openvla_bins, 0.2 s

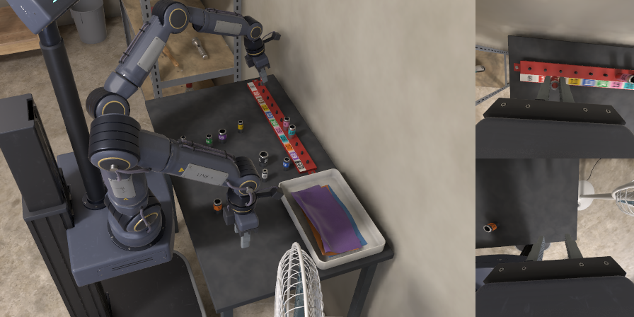R 11 198 1300, 0 71 70, 32 67 -68, 40. L 96 -306 1899, 24 63 74, 33 66 -67, 17. Base. Camera 1225, 0 -71 -70

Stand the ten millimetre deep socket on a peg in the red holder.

128 128 128 128 128 128 94 131 122 146 128 128 128 20 128 128 128
